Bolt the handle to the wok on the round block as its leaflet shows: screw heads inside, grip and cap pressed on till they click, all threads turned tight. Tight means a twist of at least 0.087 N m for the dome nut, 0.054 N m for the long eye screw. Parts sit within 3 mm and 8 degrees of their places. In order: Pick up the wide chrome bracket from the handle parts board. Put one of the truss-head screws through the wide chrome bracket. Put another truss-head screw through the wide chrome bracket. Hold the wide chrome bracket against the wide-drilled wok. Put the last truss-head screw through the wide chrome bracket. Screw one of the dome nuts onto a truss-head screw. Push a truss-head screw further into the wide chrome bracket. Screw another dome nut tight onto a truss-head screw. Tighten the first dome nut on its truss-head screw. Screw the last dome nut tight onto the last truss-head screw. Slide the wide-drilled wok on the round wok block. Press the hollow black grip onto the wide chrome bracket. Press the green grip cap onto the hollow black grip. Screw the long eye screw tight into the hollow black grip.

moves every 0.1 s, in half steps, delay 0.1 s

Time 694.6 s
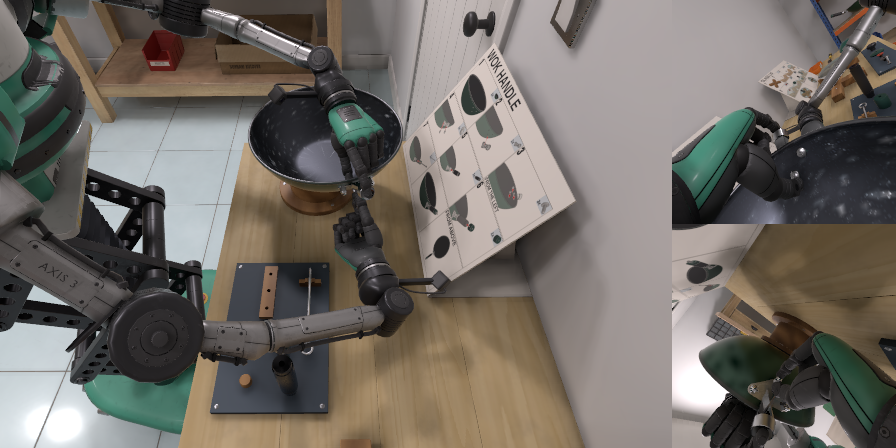C552 R509637372479444580480583552000t516536624i516556626m507545563r490543556l478542551e449608296 L509628371518587454468550581044t515491624i515408625m506455563r490457556l478458551e425588458

hold
hold
hold
hold
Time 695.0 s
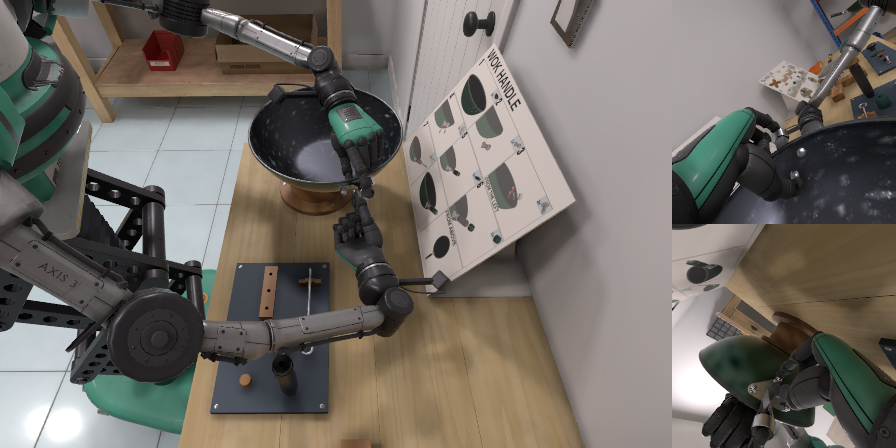C552 R509637372479444580480583552000t516536624i516556626m507545563r490543556l478542551e449608296 L509628371518587454468550581044t515491624i515408625m506455563r490457556l478458551e425588458

hold
hold
hold
hold
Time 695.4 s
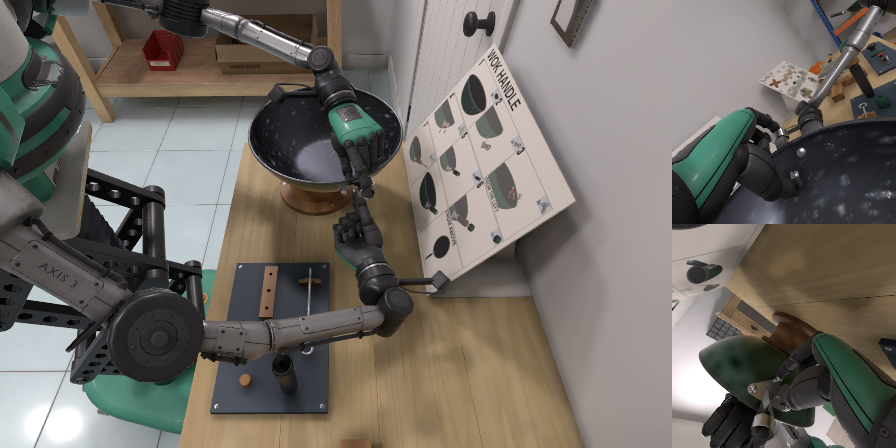C552 R509637372479444580480583552000t516536624i516556626m507545563r490543556l478542551e449608296 L509628371518587454468550581044t515491624i515408625m506455563r490457556l478458551e425588458

hold
hold
hold
hold
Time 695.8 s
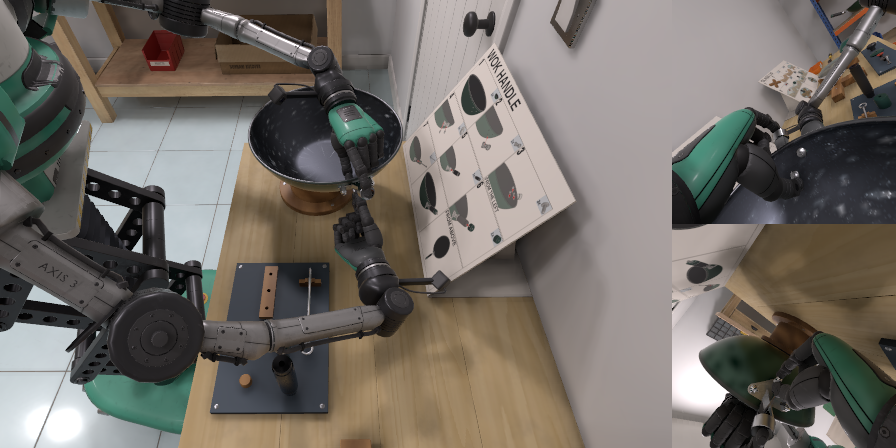C552 R509637372479444580480583552000t516536624i516556626m507545563r490543556l478542551e449608296 L509628371518587454468550581044t515491624i515408625m506455563r490457556l478458551e425588458

R498500501
R498502501
hold
hold
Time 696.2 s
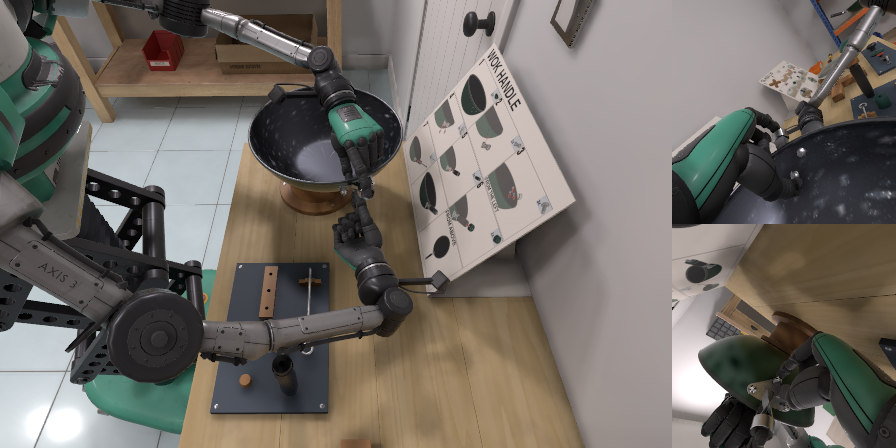C552 R508637372479444580480583552000t516536624i516556626m507545563r490543556l478542551e449608296 L509628371518587454469550581044t515491624i515408625m506455563r490457556l478458551e425588458

hold
hold
hold
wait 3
Lt500482499
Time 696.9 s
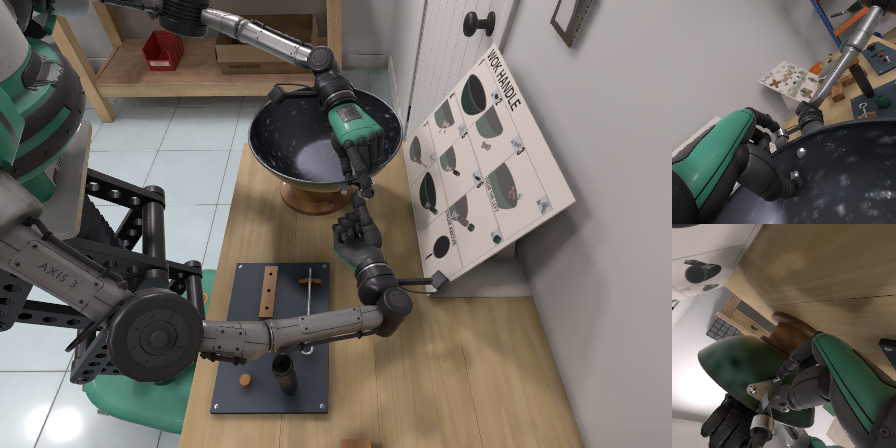C552 R508637372479444580480583552000t515536624i516556626m507545563r490543556l478542551e449608296 L509628371518587454469550581044t515491624i515408625m506455563r490457556l478458551e425588458

hold
hold
hold
Lt501482498
hold
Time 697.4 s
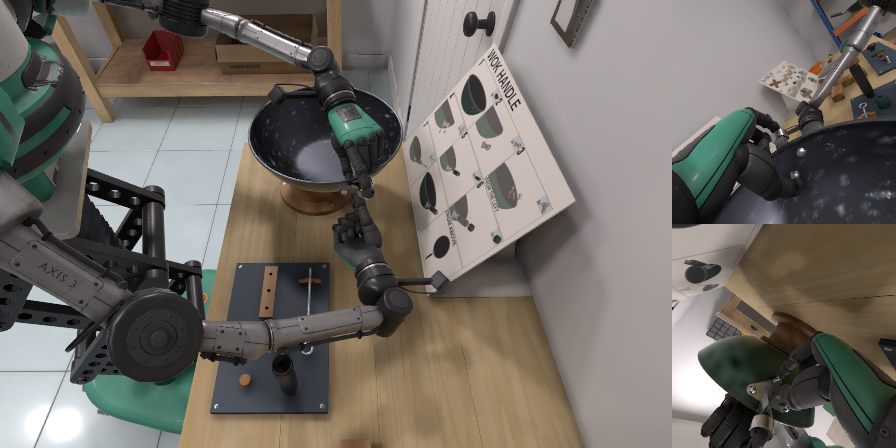C552 R508637372479444580480583552000t515536624i516556626m507545563r490543556l478542551e449608296 L509628371518587454468550581045t515491625i515408625m506455563r490457556l478458551e425588458

hold
hold
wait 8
R501500502
R499498503
